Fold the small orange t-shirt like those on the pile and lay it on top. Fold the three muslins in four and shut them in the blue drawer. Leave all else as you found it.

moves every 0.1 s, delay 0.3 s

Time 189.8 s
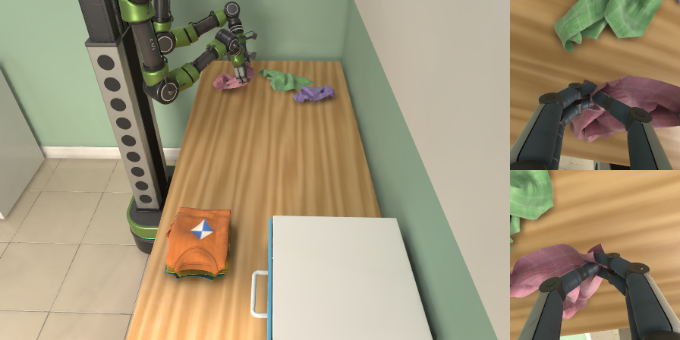C542 R490723640524597499481504402000t500496641i512506645m488507645e414686562 L491721679524597500512497401000t500504641i512493644m488494644e398684661

R505470470498495491500 L506475469501505491500
R505470470498495492500 L506475469501505491500
R506471470498496492500 L507475469501504491500
R508471470498497491500 L509474470500503491500
R510472470498498491500 L511473471500502491500
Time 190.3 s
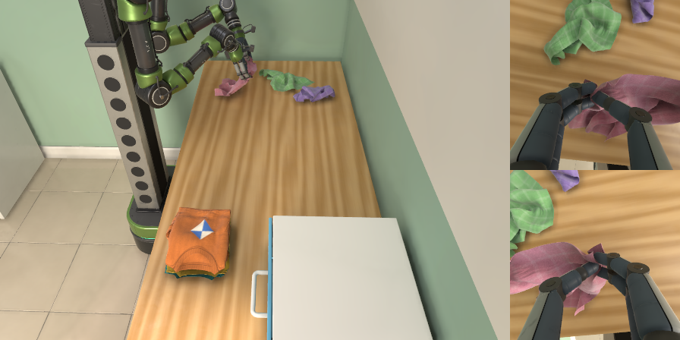C542 R492710627537593499489503401000t500496641i512506645m488507645e409686556 L493709667536593499503498400000t500504641i512493644m488494644e393683663

R513472471499499490500 L513472472500501490500
R516473472499500490500 L515473473499501490500
R517473473499501490500 L517473474499500490500
R519474474499501491500 L519474474499500490500
R520474474499500491500 L520474475499500491500
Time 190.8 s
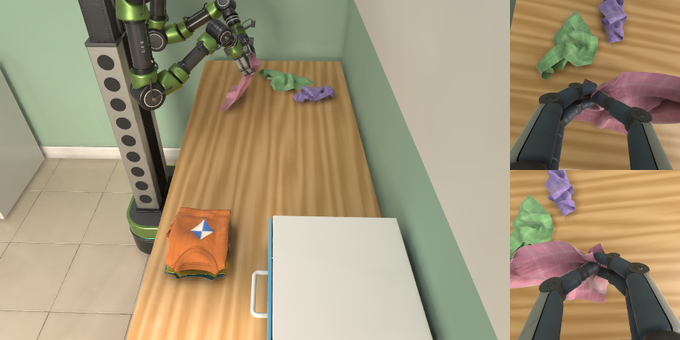C542 R496698615548588499494502400000t500496641i512506644m488507645e404686554 L498698654548588499499499400000t500504641i512493644m488494644e392683667

R522474475499500491500 L521474476499500491500
R522474476499500490500 L522474477500501491500
R522473477500500490500 L522473478500500490500
R522472477500500490500 L522472478499500490500
R522471478500500491500 L522471479499500491500
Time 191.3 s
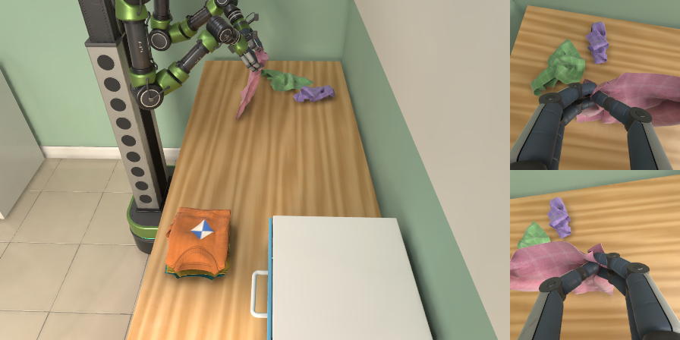C542 R505688604559581498494502400000t500496641i512506644m488507645e404686555 L506688644559581498499498400000t500504641i512493644m488494645e399685671

R522471480499500492500 L522470480499501492500
R522470482499501493500 L523470482500501493500
R523470483499501494500 L523470483500500494500
R521472485500501495500 L521471485500500494500
R519475488500500495500 L519474488499500495500
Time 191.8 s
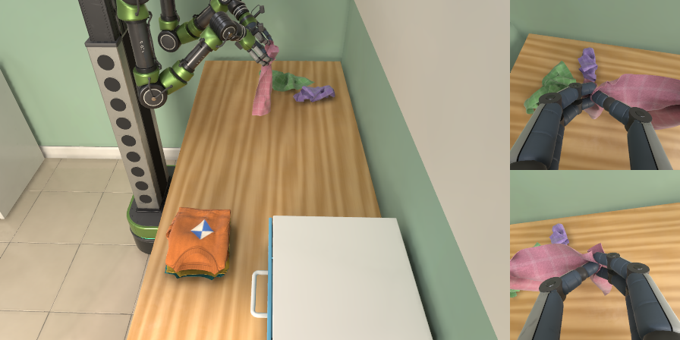C542 R515676595569572498495502400000t500496641i512506644m488507645e408686558 L516676635569572498498498400000t500504641i512493644m488494645e410686670

R514480491 L514480491499500496500
R509486494500500497500 L509486494500500497500
R504492497 L504492497500500498500
hold
R500498500
